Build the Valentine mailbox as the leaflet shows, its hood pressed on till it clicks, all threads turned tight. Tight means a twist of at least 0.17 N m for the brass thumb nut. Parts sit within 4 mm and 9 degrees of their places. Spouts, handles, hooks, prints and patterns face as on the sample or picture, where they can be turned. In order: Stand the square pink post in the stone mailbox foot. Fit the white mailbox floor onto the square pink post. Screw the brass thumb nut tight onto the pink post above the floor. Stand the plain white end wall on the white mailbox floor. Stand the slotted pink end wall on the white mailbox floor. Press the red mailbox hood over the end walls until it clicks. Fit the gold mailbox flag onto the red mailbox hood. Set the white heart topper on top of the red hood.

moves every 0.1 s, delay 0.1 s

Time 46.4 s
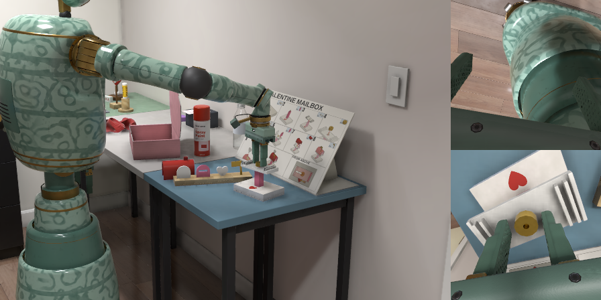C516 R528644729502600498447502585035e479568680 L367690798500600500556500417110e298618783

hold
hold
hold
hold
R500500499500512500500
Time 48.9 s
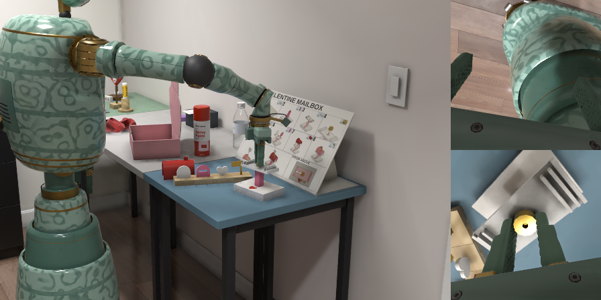C516 R528644728500600499510498401023e480561682 L367690798500600501556500417110e298618783

R501501500501555498500
R501501500501555498500
R501501500501556499500e501493502
R501501500500556499500
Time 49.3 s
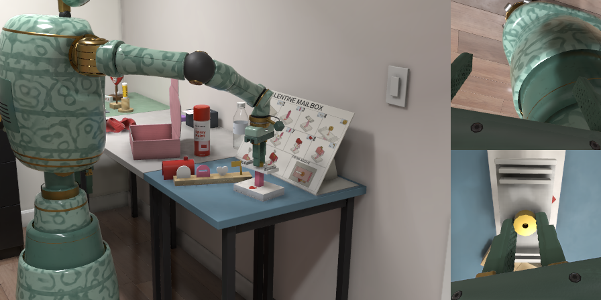C516 R528644729501600499436500423023e481558683 L367690798500600501556500417110e298618783

R501501500500554499500
R501501500500545499500
R501501499500534499512
R500501499500520499500 L500500500
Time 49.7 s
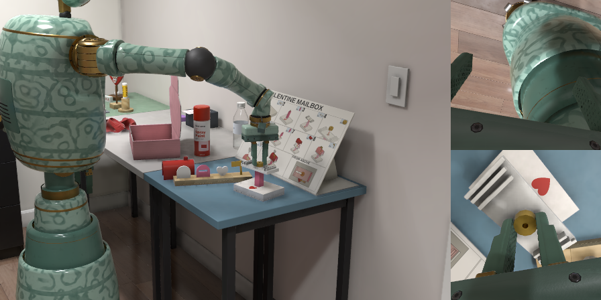C516 R528644729501600499401501483029e481556685 L367690798500600501556500417110e298618783

hold
hold
R500499500
hold
hold
